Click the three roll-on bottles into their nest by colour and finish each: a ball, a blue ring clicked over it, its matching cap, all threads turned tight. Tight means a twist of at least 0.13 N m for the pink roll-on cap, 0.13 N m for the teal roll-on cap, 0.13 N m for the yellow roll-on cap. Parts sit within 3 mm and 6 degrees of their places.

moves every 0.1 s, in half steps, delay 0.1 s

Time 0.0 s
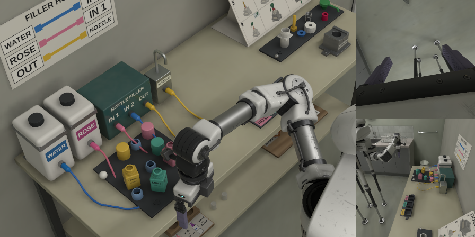C546 R490804466499600500550500586110e553768526

hold
B501497500
B505490500
B510481500
B514473500
B516467500
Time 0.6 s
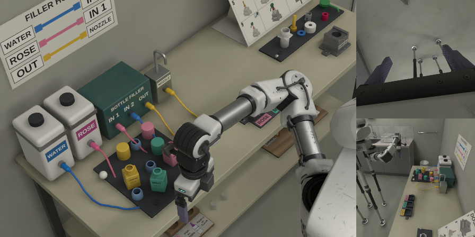C546 R490804474499600500550500586110e553768534

B517464500
B517465500
B515470500
B512477500
B507486500
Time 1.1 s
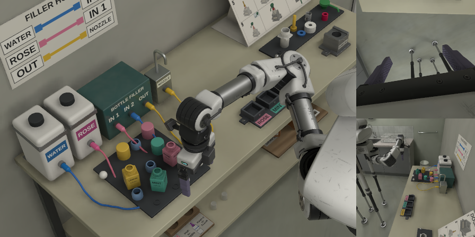C546 R491804493499600500550500586110e554768553

hold
hold
hold
hold
hold
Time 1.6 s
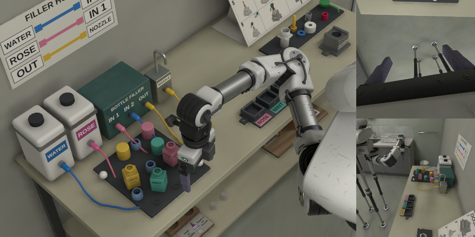C546 R492804494499600500550500586110e555768554

hold
hold
R479506515500504500500e504478493
R456514532498508499460e504470490
R435526547500518500460
R422538552500530500460
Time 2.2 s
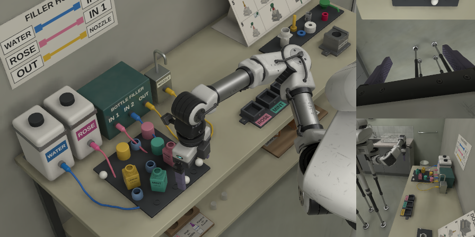C546 R486806498500600500554500584110e554765553

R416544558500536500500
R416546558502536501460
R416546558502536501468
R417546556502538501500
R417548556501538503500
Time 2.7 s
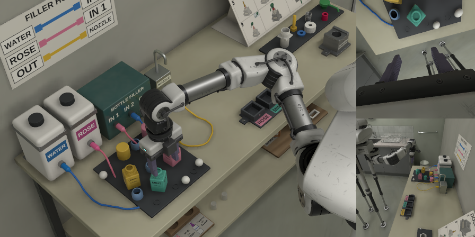C546 R464818513501600500578499563055e543769552

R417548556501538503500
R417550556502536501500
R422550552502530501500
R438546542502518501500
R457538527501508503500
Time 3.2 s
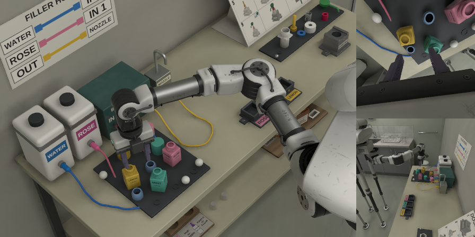C546 R444831528501600500593499537055e530775549

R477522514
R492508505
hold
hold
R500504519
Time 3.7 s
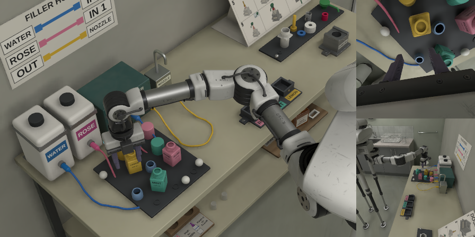C546 R440835530500600500593500536055e528777548

R500508540
R504516557
R504526557
R503544540500498500500
R500556514
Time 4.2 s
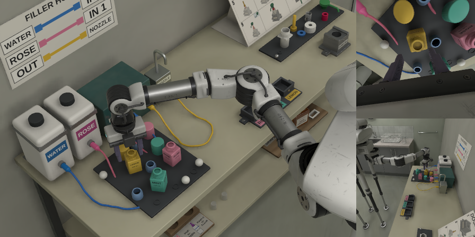C546 R440839542500600500593500536055e530781550

R501552503
R500538500
R500520500
hold
hold
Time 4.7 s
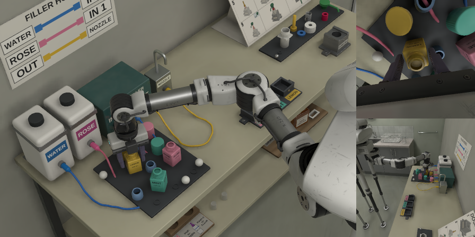C546 R440849542500600500593500537055e530785550

R500500500500500500477
hold
hold
hold
hold
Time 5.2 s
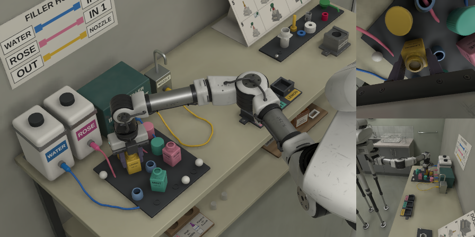C546 R440849542500600500593500537041e530785550

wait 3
R500472500
R503444502
R517420518
R533416535
R553430555500502500500
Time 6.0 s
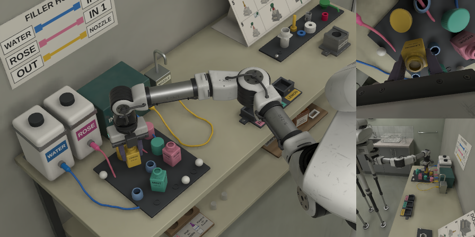C546 R443837545500600500593500536041e534778551

R567450566498504499500
R578468571498508499500
R582480568500516500500
R585488568501524498500
R589492565501528498500
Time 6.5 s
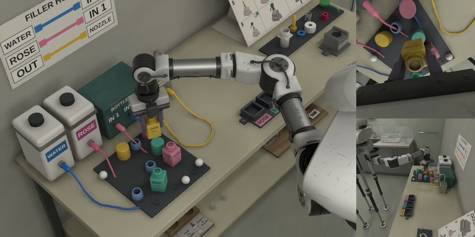C546 R462826562499600500596501528041e553773555

R590498564500530500500
R593502563500532500500
R594506561498532499500
R592508560498532499500
R593508559500532500500
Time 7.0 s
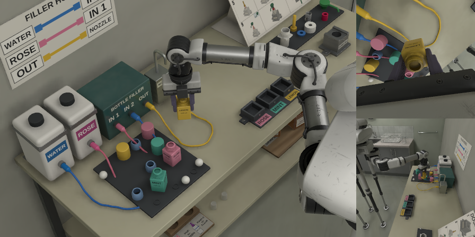C546 R486826578500600500600500500041e575773556

R593510559501532498500
R594512557501532498500
R594512557501532498500
R594512557500532500500
R594512557500532500500
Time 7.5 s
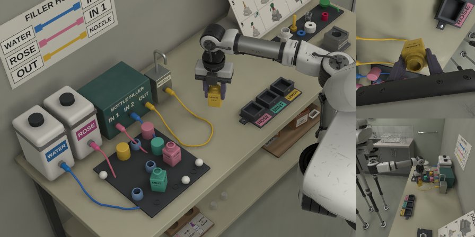C546 R510829593500600500596500471041e592775552

R594512557500532500500
R594512557500532500500
R595514555500532500500
R593514554501532498500
R593514554501530498500
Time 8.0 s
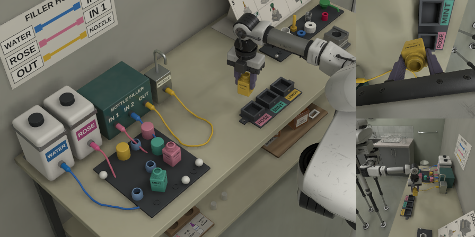C546 R535833608500600500583500444041e604777548

R594514557500528500500
R595518555500522500500
R590518552501514498500
R572518543503506499500
R552518530
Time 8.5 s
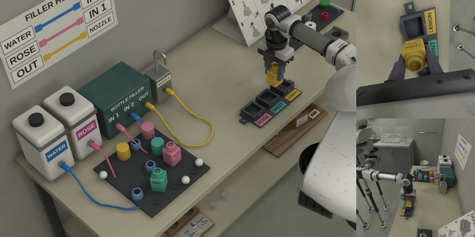C546 R559837622500600500571500429041e608780547

R528512515
hold
hold
hold
R499500502
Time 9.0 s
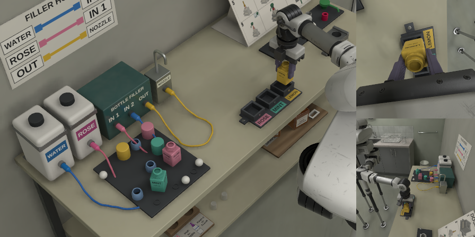C546 R565839625500600501571500429041e609781546

hold
R493502500
R487506501500498500500
R490512501
R497516501
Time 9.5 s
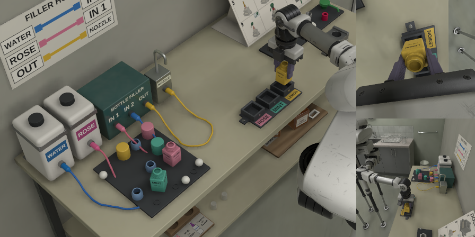C546 R563840625500600501571500430041e608782547

R500524500
R500530500
R500534500
R500534500
R502534501
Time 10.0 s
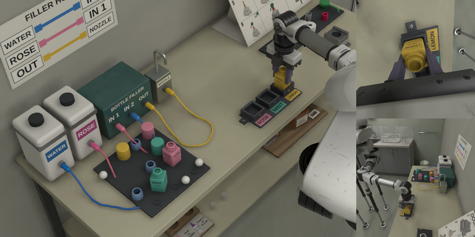C546 R563847625500600500571500430041e608785547

R502530501
R502522501
hold
hold
R499512502
R499504502498500499514
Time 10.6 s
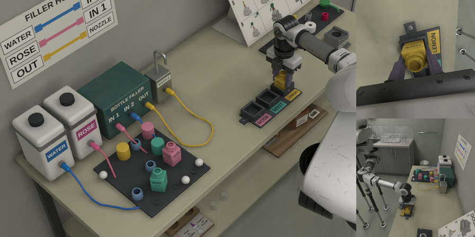C546 R563850625500600500571500430041e608786547

R500502500
hold
hold
R499500502
R500498500500500500500
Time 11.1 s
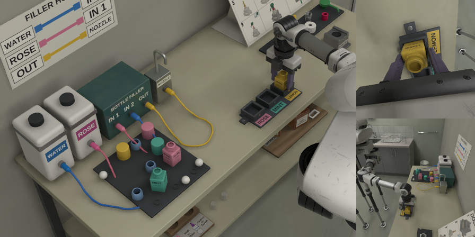C546 R563850625500600500571500430055e608786548

R500498500
hold
hold
hold
R500472500
R497442498
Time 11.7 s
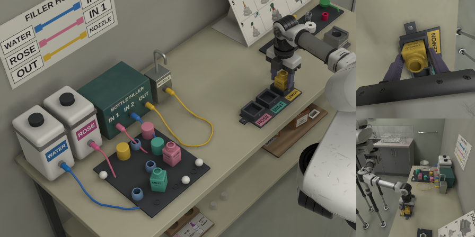C546 R563849625500600500571500430055e608785547

R481422481
R461422461
R444436443500496500500
R431458430499492502500
R422474425497488501500
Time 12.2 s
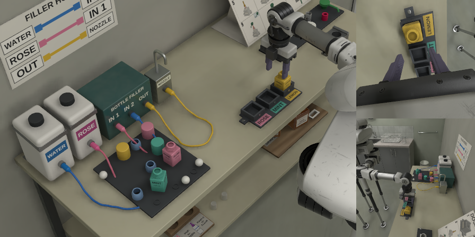C546 R554831616500600501572500431055e609775545

R419484423498486499500
R417490422500484500500
R420494421500484500500
R420498421497484501500
R418500420497484501500
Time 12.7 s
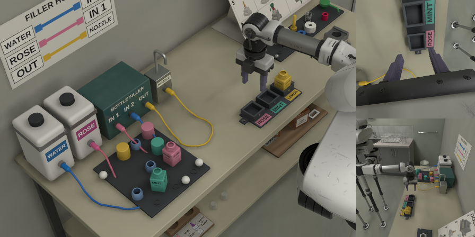C546 R533828596500600500581500441055e606772546

R420502421500484500500
R420504421500484500500
R420504421500484500500
R419506423499484502500
R420506421499482502500
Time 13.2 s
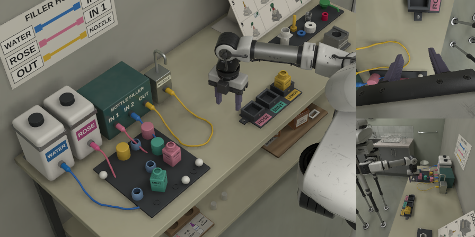C546 R511828575500600500589500454055e596771550

R420506421500482500500
R418506420500484500500
R418508420500484500500
R420508421499484502500
R420508421499484502500
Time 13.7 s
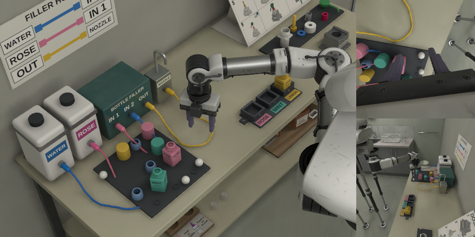C546 R490830554500600500595500468055e578770554

R420508421498484499500
R420510421500486500500
R420510421500488500500
R423512423499492502500
R435514438
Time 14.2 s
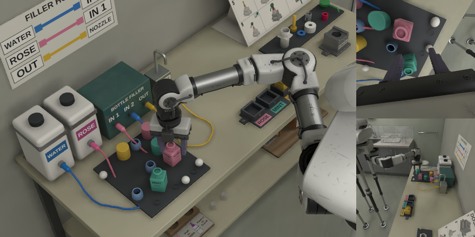C546 R469833533501600500598499480055e554770554

R454516457
R476510478
hold
R500500500
hold
